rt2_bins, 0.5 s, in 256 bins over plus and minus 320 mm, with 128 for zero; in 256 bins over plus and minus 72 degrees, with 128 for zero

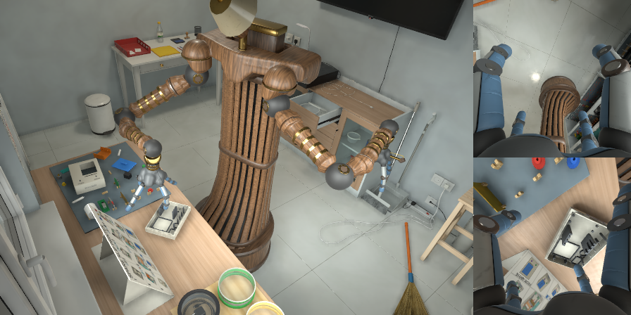R 582 -98 111, 12 0 -99, 6 100 1, 161, tips 0 -91 179, 143 0 161, 0 90 179, -143 0 160. L -153 714 211, 0 -1 -100, 66 75 0, 195, tips 0 110 179, 110 0 179, 0 -110 179, -110 0 179. Base. Camera 1322 837 1279, -66 -42 -62, -58 82 6

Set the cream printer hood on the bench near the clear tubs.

0 135 73 130 129 131 70 48 128 129 128 127 128 129 128 128 128 129 128 129 128 128 128 128 128 128 0 128 128 128 128 128 128 128 128 128 128 128 128 128 128 128
